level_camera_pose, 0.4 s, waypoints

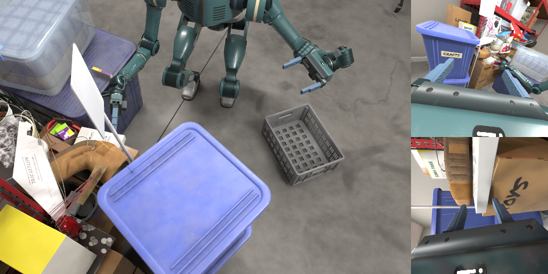R -371 1150 720, 1 16 -99, -24 96 16, 58. L 329 877 751, -91 7 -42, -42 -5 90, 110. Camera 1703, 1 87 50, 100 -1 0
R407788430501516401476596516058 L582719438409507458458495590110

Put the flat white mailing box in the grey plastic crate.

R416791421500501400499600501058
